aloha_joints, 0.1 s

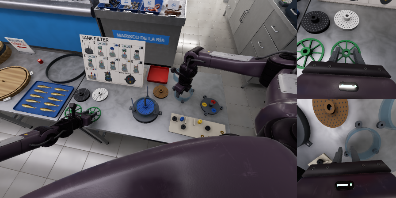R joints 70 56 -93 85 -69 -9 -91, 478 -333 65, 0 0 -100, 48 -88 0, 26. L joints 67 57 -121 95 7 -15 -97, 530 221 24, 62 -33 -71, -47 -88 0, 44. Torso joints 875. Base. Head -17 58. Camera 122 -20 711, 50 -15 -85, -29 -96 0
[1.174, 1.001, -2.114, 1.658, 0.116, -0.266, -1.695, 0.40, 1.225, 0.985, -1.628, 1.490, -1.206, -0.163, -1.587, 0.24, 0.875, 0.000, 0.000, 0.000, -0.295, 1.018]

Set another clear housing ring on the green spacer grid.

[1.169, 0.996, -2.114, 1.653, 0.120, -0.268, -1.695, 0.40, 1.225, 0.986, -1.628, 1.492, -1.206, -0.163, -1.587, 0.24, 0.875, 0.000, 0.000, 0.000, -0.295, 1.018]
